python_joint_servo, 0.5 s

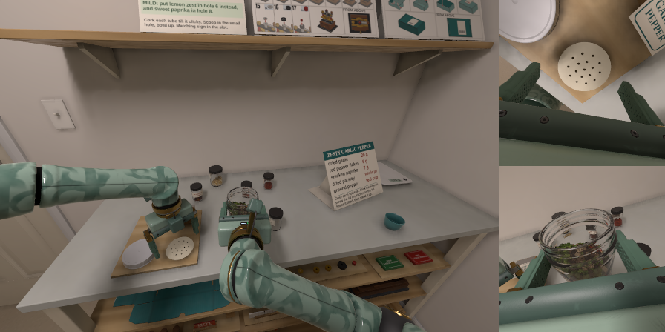R joints 46 12 -61 117 113 106 26, 549 -37 177, 99 -4 -15, -5 -100 -1, 84. L joints 111 24 -122 81 129 -78 109, 560 160 54, 0 1 -100, 61 -80 0, 110. Torso joints 303. Base. Camera 171 -10 506, 87 -10 -48, -12 -99 0
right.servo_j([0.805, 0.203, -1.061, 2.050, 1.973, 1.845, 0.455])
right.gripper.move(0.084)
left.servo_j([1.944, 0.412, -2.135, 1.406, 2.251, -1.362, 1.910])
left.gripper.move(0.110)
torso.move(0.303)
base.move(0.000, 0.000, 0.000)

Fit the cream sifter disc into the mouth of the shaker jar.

right.servo_j([0.805, 0.203, -1.061, 2.052, 1.971, 1.844, 0.455])
right.gripper.move(0.074)
left.servo_j([1.894, 0.407, -2.141, 1.396, 2.197, -1.316, 1.905])
